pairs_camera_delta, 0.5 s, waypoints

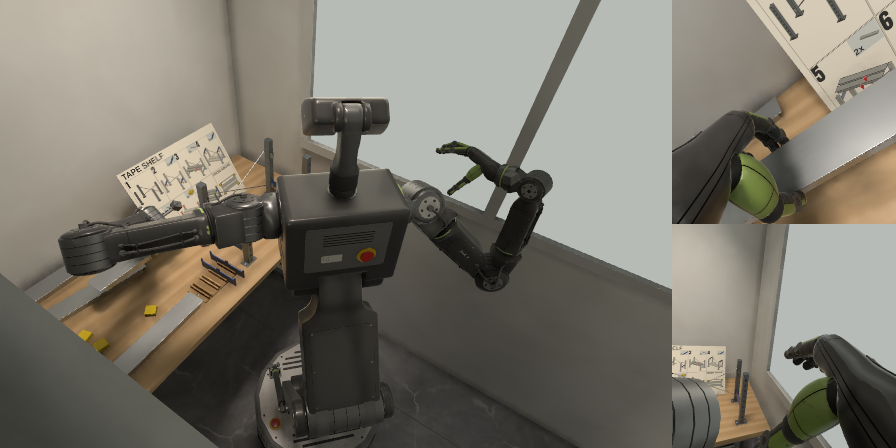R 297 -144 1081, -77 25 58, -20 -97 15, 96, tips 15 -12 123, 21 106 124, 4 106 125, -13 107 122, -28 104 102. L -600 81 1264, -8 72 68, 85 41 -33, 52, tips 15 -14 124, 23 -81 125, 6 -81 125, -10 -43 56, -22 -42 51. Base. Camera 1863, 8 -72 -69

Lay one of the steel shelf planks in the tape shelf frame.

R: position x=+0 y=+0 z=+0 rotation rx=-0.1 ry=-0.1 rz=+0.1 thumb thumb_x=+0 thumb_y=+0 thumb_z=+0 index index_x=+0 index_y=+0 index_z=+0 | L: position x=-7 y=-123 z=-4 rotation rx=+0.0 ry=-0.1 rz=+0.1 grip=-15 thumb thumb_x=+2 thumb_y=-27 thumb_z=-6 index index_x=-1 index_y=+13 index_z=-2 middle middle_x=+0 middle_y=+13 middle_z=-3 ring ring_x=-1 ring_y=+0 ring_z=+0 little little_x=+0 little_y=+0 little_z=+0 | base forward=+0 left=+0 turn_left=+0.0
